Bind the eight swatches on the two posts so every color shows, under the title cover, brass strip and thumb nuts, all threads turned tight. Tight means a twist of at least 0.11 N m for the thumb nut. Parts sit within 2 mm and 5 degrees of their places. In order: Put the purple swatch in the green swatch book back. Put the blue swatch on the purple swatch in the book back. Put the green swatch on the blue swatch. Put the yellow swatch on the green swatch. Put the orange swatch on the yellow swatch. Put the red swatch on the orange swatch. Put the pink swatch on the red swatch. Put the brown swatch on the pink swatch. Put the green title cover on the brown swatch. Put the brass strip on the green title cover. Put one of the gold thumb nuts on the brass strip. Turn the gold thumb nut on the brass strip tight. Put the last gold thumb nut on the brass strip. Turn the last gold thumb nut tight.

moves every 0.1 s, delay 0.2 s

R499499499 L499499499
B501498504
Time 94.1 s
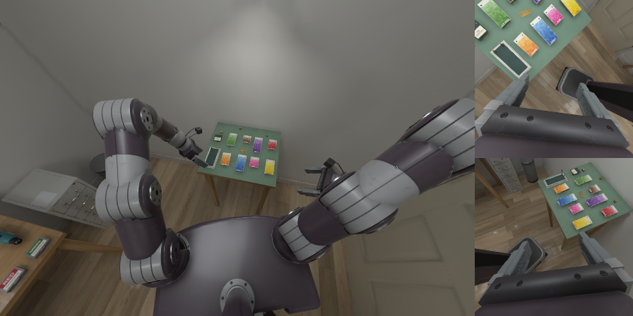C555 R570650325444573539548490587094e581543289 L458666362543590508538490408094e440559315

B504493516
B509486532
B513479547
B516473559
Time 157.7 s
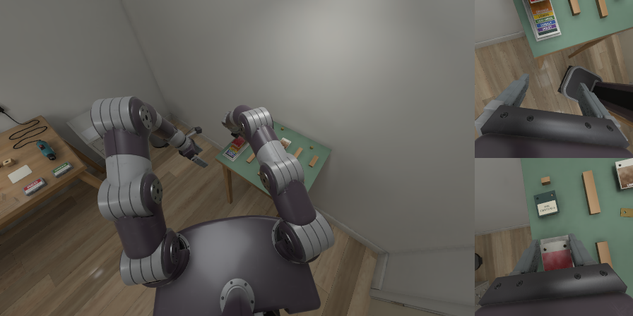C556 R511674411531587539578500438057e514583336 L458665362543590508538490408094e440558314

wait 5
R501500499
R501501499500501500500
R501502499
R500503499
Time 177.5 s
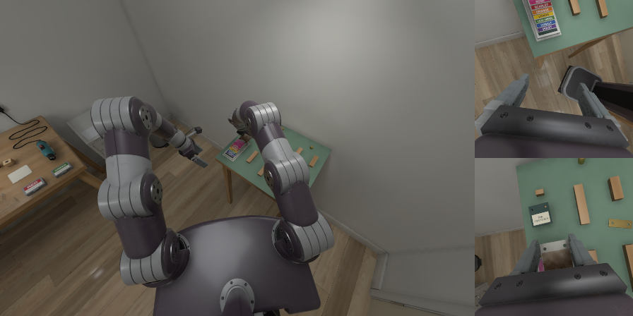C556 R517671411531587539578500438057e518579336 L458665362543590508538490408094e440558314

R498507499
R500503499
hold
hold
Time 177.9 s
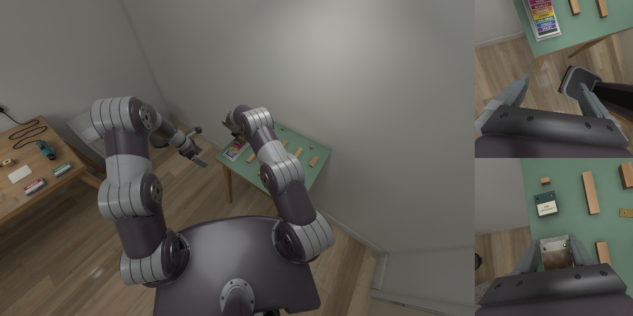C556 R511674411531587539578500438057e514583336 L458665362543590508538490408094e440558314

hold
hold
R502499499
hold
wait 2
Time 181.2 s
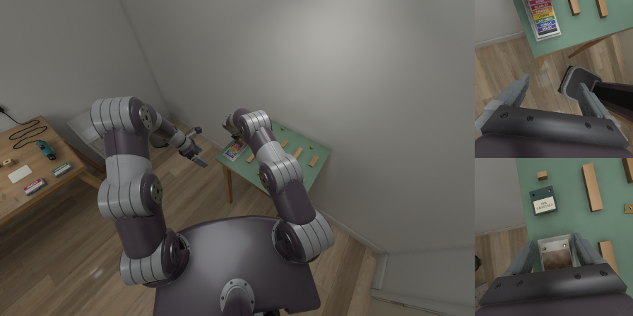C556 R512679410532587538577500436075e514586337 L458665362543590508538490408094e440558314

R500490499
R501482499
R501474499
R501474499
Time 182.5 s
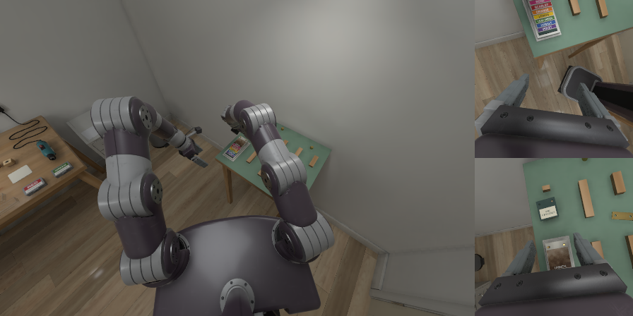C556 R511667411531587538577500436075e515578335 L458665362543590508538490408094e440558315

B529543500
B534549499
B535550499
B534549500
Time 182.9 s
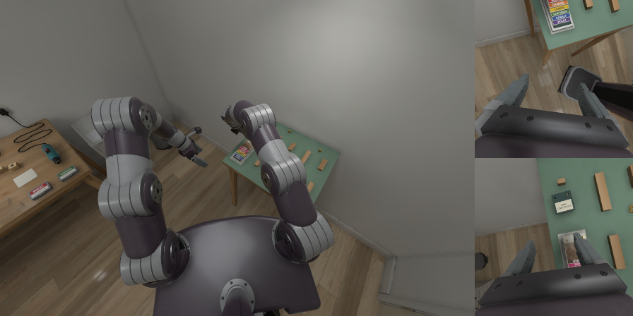C555 R511667411531587538577500437075e514578335 L457665362542590508539490408094e439558315

B530544500
B525536500
R502498498501500500500 B518526500
B510515500
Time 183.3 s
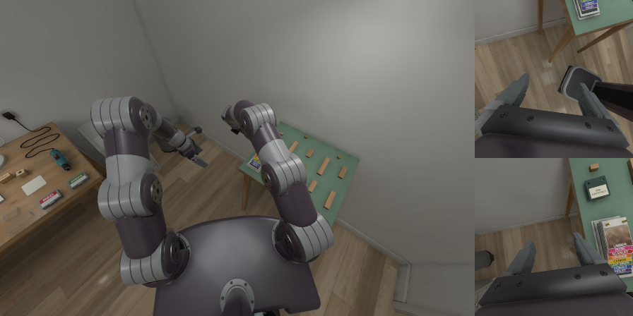C556 R512667410532587538577500436075e516578334 L459665362543590508538490408094e441558314

hold
hold
hold
hold
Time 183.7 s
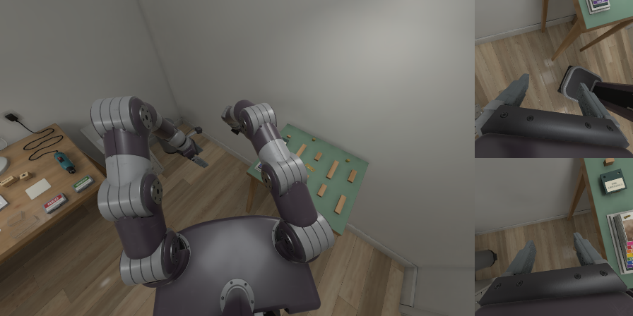C556 R512667410532586539577500436075e517578334 L459665361543590508538489408094e442558313

hold
hold
hold
hold
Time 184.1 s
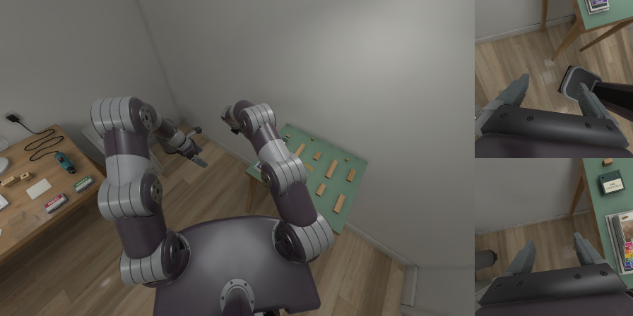C556 R511667411532587539577500436075e515578335 L458665362543590508538490408094e440558314

R509499499
R519499500
R533500501500499500500
R544501502500498500500
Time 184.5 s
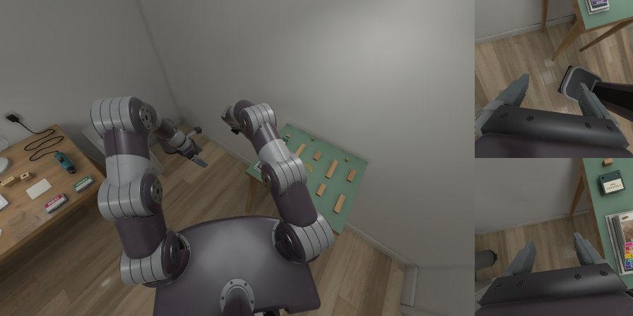C556 R513667411532586539577500436075e516578335 L458665362543590508538490408094e440558314

R550504501500498500500
R549506501500498500500
R549508501500498500500
R549508502500498500500
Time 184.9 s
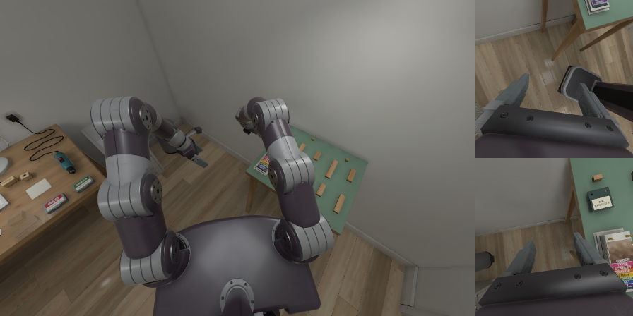C556 R527668412531587539578500438075e525574336 L458665362543590508538490408094e440558314

R549509502500498500500
R549509502500498500500
R546508501
R542507501501499500500
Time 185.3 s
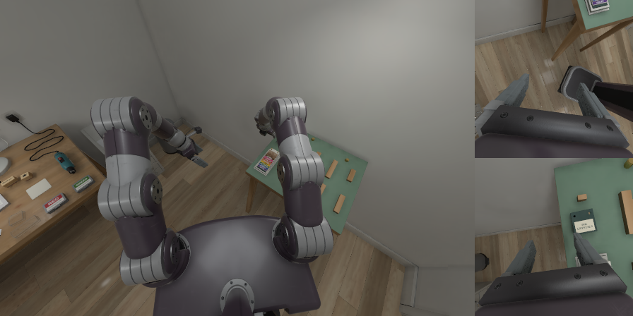C556 R550672413529587540581500441075e537575338 L458665362543590508538490408094e440558314

R534507501
R527507501
R518505500500500499500
R511504500
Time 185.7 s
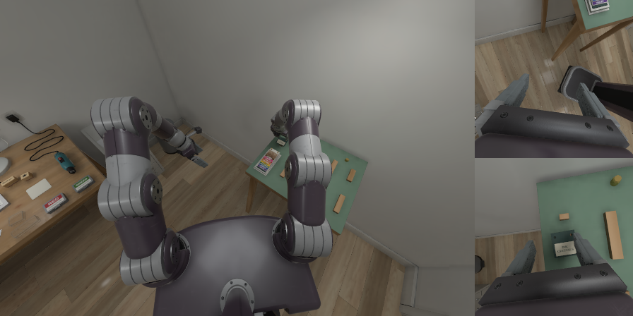C556 R568676414528587541582501442075e548577340 L458665362543590508538490408094e440558314

hold
hold
hold
hold
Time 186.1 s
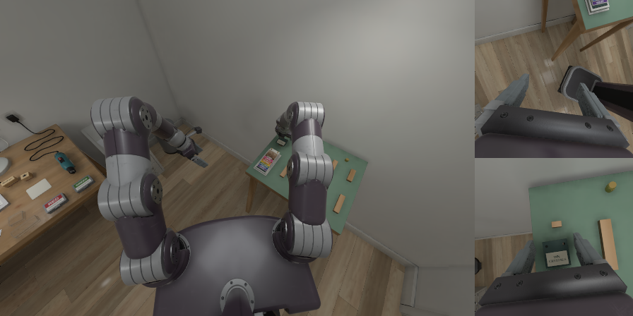C556 R574678414529587541582500442075e551580340 L458665362543590508538490408094e440558314

R500499498
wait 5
R499499499
R498499499
hold
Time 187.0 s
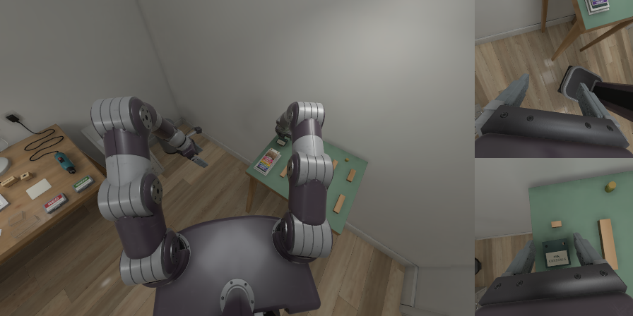C556 R574678414529587541582500442075e551580340 L458665362543590508538490408094e440558314

hold
hold
R501506500
R501513501
R501515501
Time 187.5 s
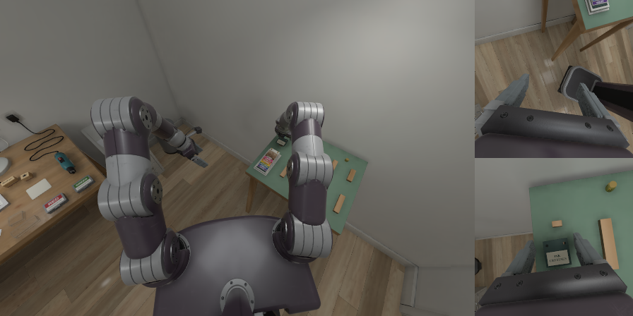C556 R573678414529587541582500442075e551580340 L458665362543590508538490408094e440558314

R501512501
R500506500
hold
hold
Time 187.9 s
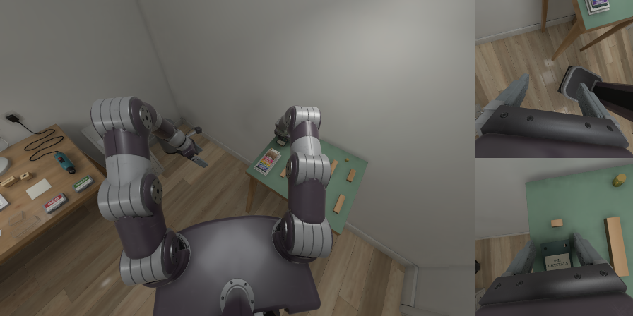C556 R574685415529587541582500442075e551585342 L458665362543590508538490408094e440558314

R500499499
R500499499500500500460
R500499499500500500460
R500499499500500500460
R500499499500500500490
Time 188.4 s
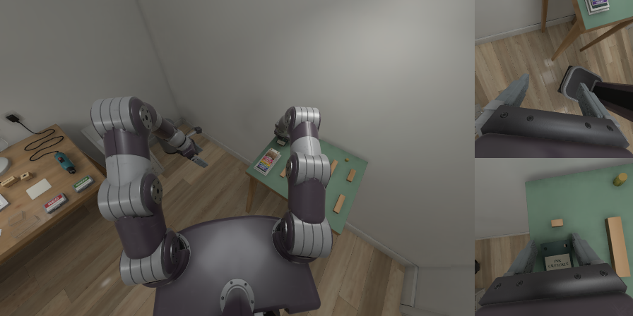C556 R574685415529587541582500442057e551585342 L458665362543590508538490408094e440558314

R500497499500500500490
R500491499500500500490
R499482497
R494471490500501500500
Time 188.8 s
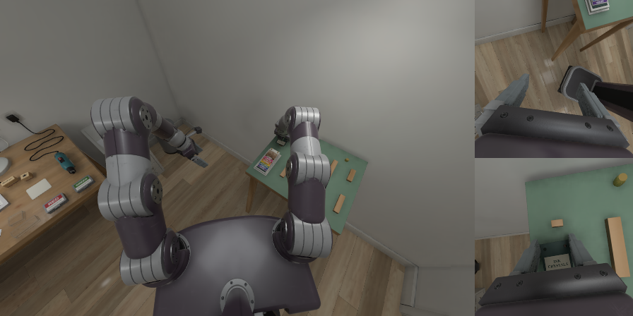C556 R574685415529587541582500442057e551585342 L458665362543590508538490408094e440558314

R488465482
R480472471500502500500
R474484462
R472494458499502500500
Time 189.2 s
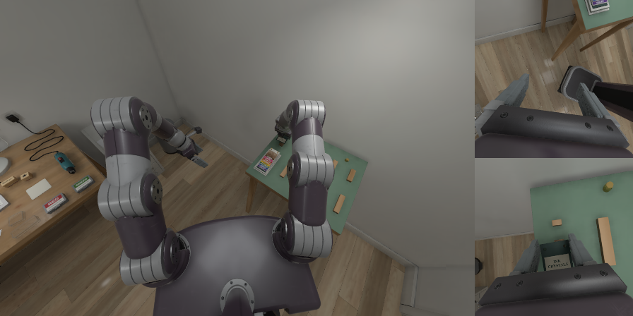C556 R572676413529586541581500442057e550575338 L458665362543590508538490408094e440558314

R471498457499503500500
R473500459
R476500463
R480501468
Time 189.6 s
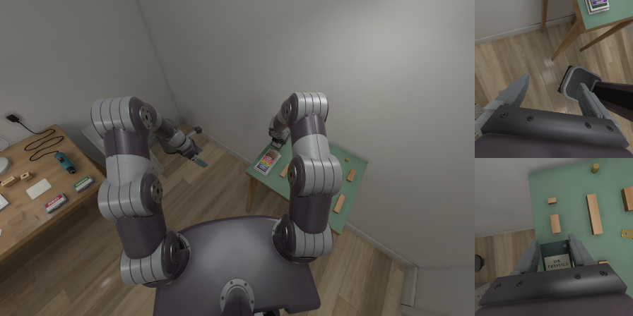C556 R562670398530586540580500440057e543565330 L458665362543590508538490408094e440558315

R484503475
R489505484
R495506491
R498504496
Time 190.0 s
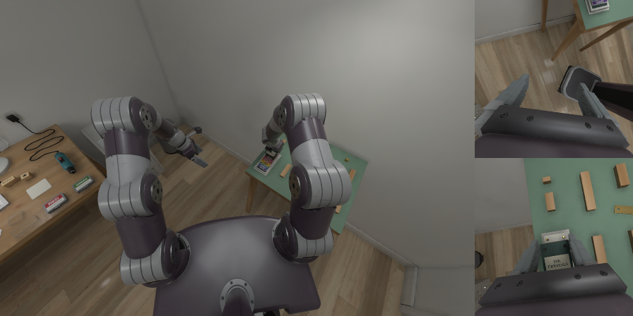C556 R552670384531586540579500439057e537562323 L458665362543590508538490408094e440558315

hold
hold
hold
hold
hold
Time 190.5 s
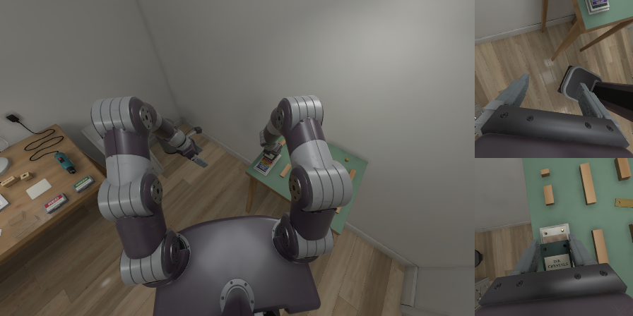C556 R550672382531587539579500439057e536562323 L458665362543590508538490408094e440558315

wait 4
R504500503
R507502507500501500500
R511503512
R513503514
R510503511
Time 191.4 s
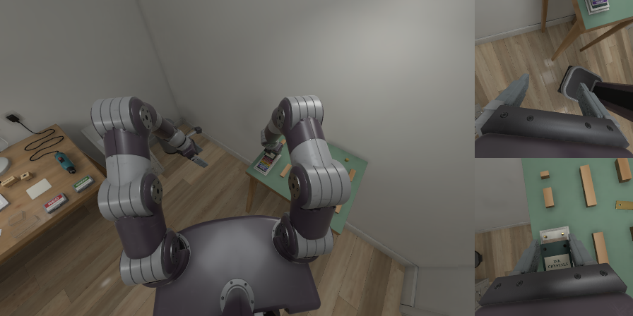C556 R552672383531587539579500438057e537563324 L458665362543590508538490408094e440558315

R505503506501500500500
hold
R500500499
R500499499
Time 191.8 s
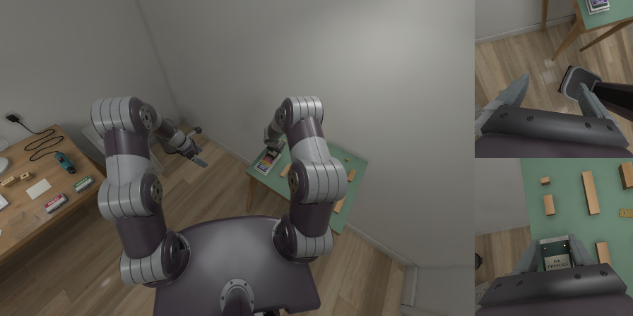C556 R556675388531587539578500438057e540566327 L458665362543590508538490408094e440558314

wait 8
R500500499
R500501499
R500502499
R500503499
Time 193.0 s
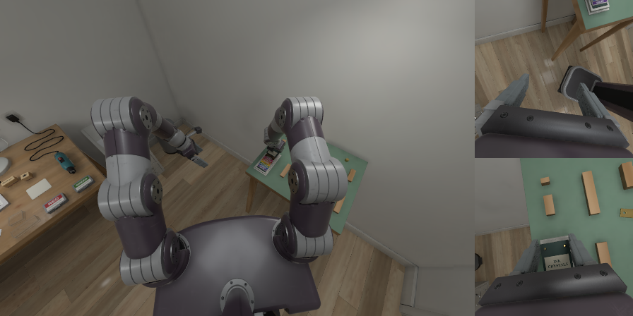C556 R556675388531587539578500438057e540566327 L458665362543590508538490408094e440558315

R500504499
R500504499
R500504498
R500503498
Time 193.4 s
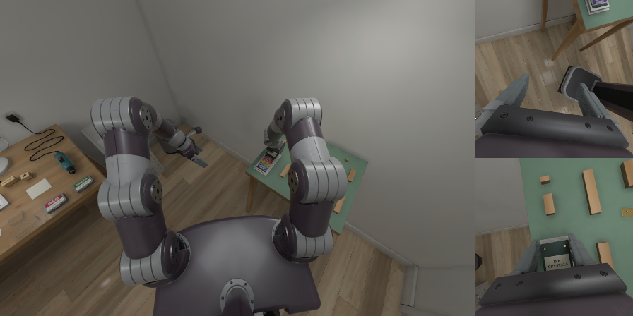C556 R556676388531587539578500438057e540568328 L458665362543590508538490408094e440558315

R500503499
R500504499
R500503499
hold
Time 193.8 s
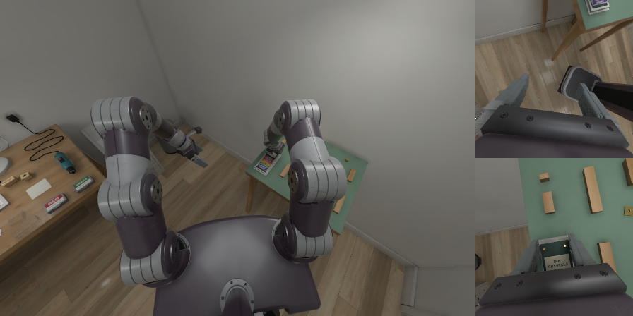C556 R556678388531586539578500438057e540569328 L458665362543590508538490408094e440558315

hold
R500501499500500500518
hold
hold
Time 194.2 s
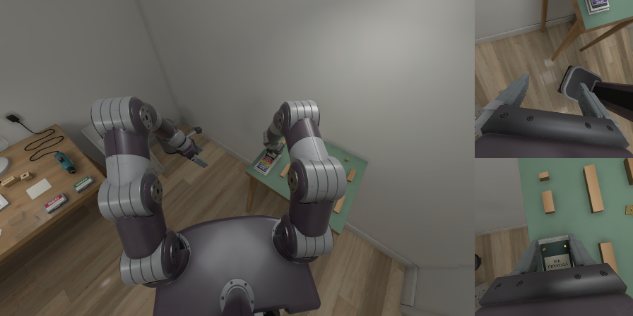C556 R556679388531586539578500438057e540570329 L458665362543590508538490408094e440558315

hold
R500493499
R500483498
R508478494500502500500
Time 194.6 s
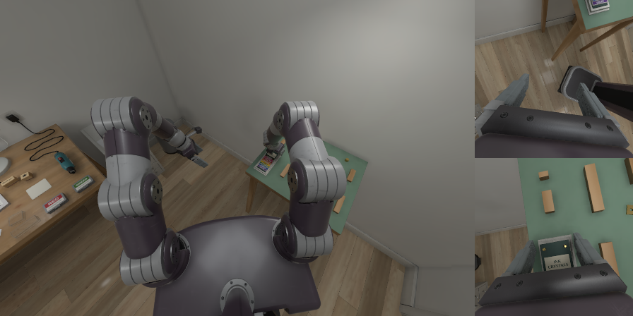C556 R556679388531587539578500438075e540570329 L458665362543590508538490408094e440558314

R524478488499505501500
R538486481499507501500
R546496477499509501500
R549504474499510501500
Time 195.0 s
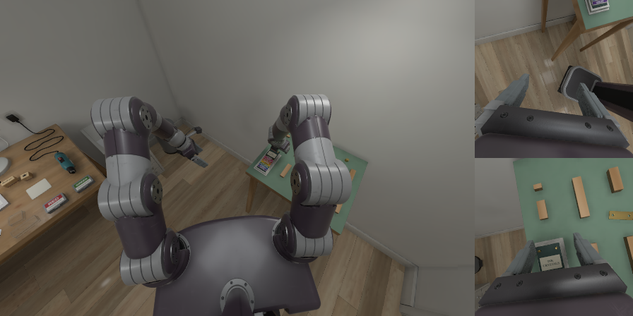C556 R562671385532587538575501434075e542563325 L458665362543590508538490408094e440558315

R550508474499511500500
R548509475499511500500
R546509475499510500500
R540508479499507500500
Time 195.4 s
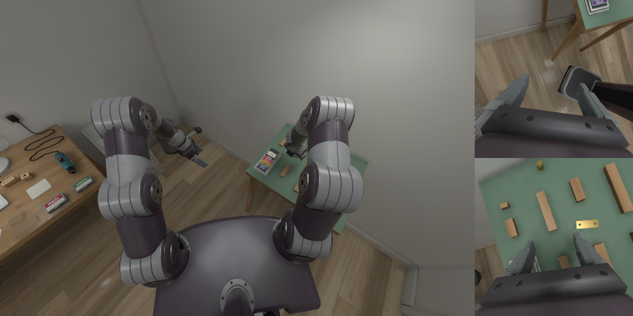C556 R580672376535588532567501426075e553562322 L458665362543590508538490408094e440558315

R533508483
R524508487500501500500
R515506491
R508503495
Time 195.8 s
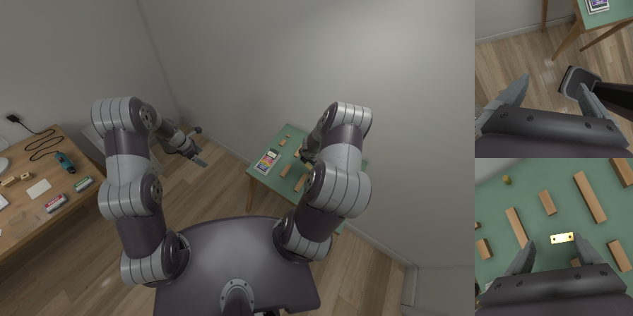C556 R599677367538588528559500419075e563565319 L458665362543590508538490408094e440558315

hold
R500499499
hold
hold
hold
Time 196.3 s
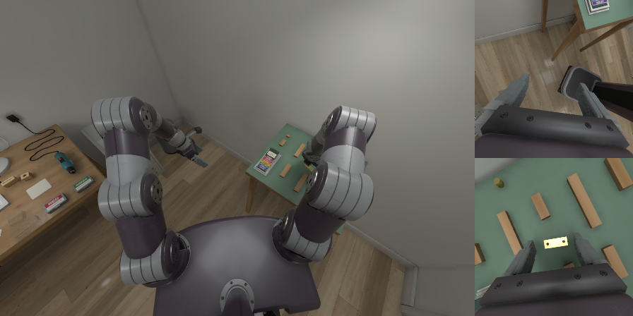C556 R602678365538588528559500419075e566567318 L458665362543590508538490408094e440558315

R502507500
R504515502
R504518502
R504515502
R502508500
R500502499
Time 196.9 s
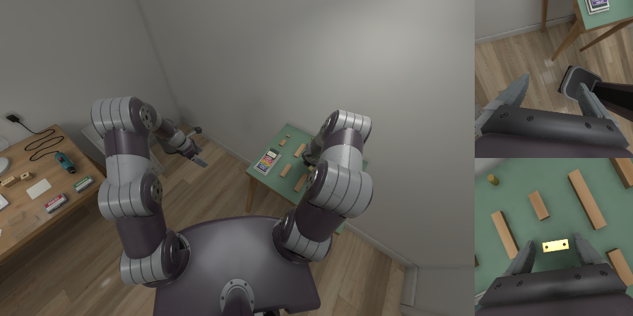C556 R603684366538588527559500419075e567572319 L458665362543590508538490408094e440558315

hold
hold
hold
R500501499
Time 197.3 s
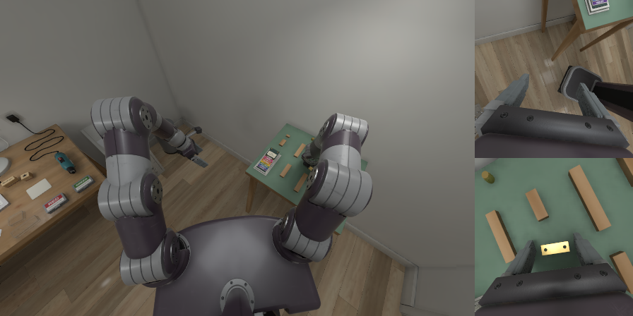C556 R604686367538588528559500419075e568574320 L458665362543590508538490408094e440558315

R500503499
R499503499
R499502499
R499502499
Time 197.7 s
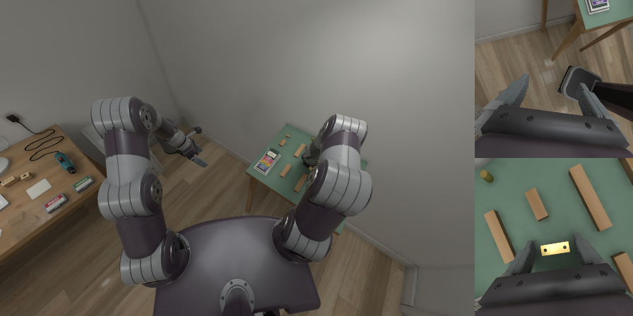C556 R604687367538588528559500419075e568575320 L458665362543590508538490408094e440558315

R500502499
R500499499
hold
hold
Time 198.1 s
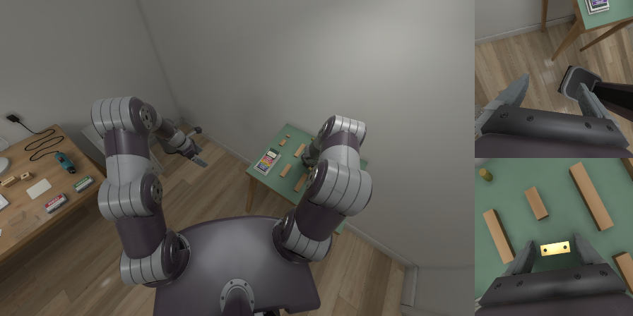C555 R604688367538588528559500419075e568576320 L458665362543590508538490408094e440558315

hold
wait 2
R499499499500500500460
R499499499500500500460
R500499499500500500460
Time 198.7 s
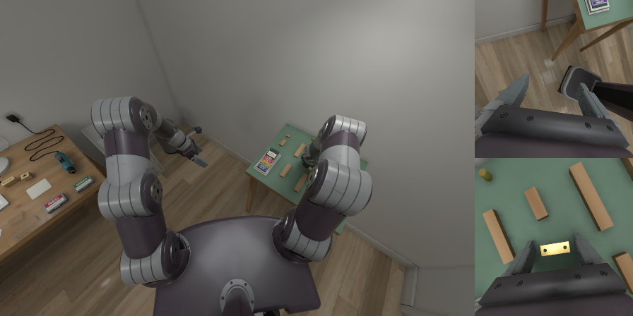C556 R604688367538588528559500419075e568576320 L458665362543590508538490408094e440558315

R500499499500500500490
R500498499500500500490
R499490499500500499490
R498481499
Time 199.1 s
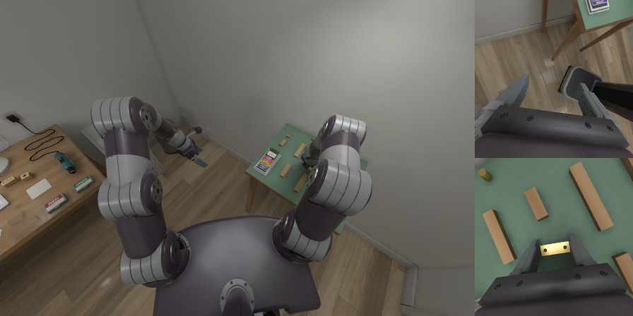C556 R604688367538588527558500419057e568576320 L458665362543590508538490408094e440558315

R490470503500498500500
R479465508500495500500
R467468514500492500500
R459477517500490500500
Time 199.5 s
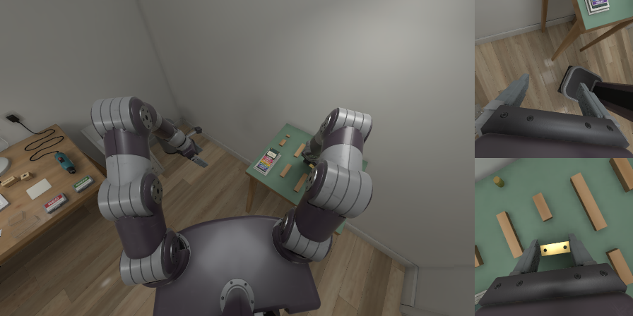C556 R601678368538588528560500420057e566569319 L458665362542590508538490408094e440558315

R455487520500490501500
R452494521500490501500
R451498521500490500500
R452499521500490500500
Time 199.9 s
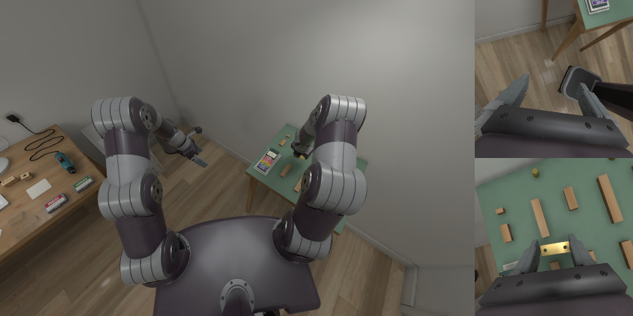C556 R584670376533588533570500429057e557560320 L458665362543590508538490408094e440558315

R455499520500493501500
R459500518500496501500
R467503514
R476506510
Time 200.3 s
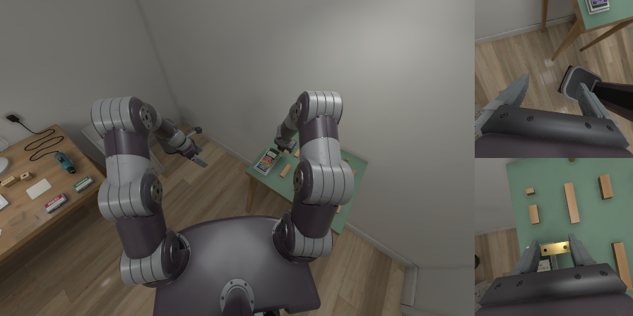C556 R565670385530588536578499437057e547561325 L458665362542590508538490408094e440558315

R487508505
R494508501
R499505499
hold
